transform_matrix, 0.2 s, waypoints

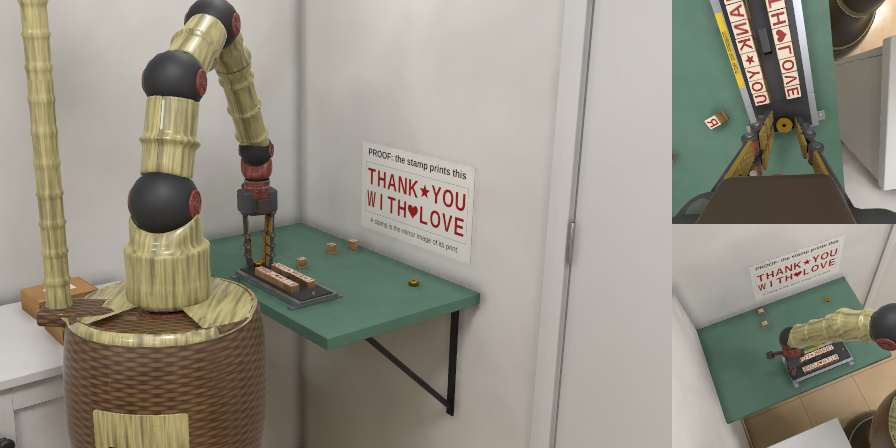R 580 -82 43, 0 0 -100, -51 86 0, 34. Camera -1448 -416 723, 96 7 -28, 7 -100 1
matrix: -0.858 -0.514 -0.003 0.580 -0.514 0.858 -0.003 -0.082 0.004 -0.001 -1.000 0.043; gripper: 0.034

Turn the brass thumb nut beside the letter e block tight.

matrix: -0.478 -0.878 -0.003 0.579 -0.878 0.478 0.000 -0.082 0.002 0.003 -1.000 0.043
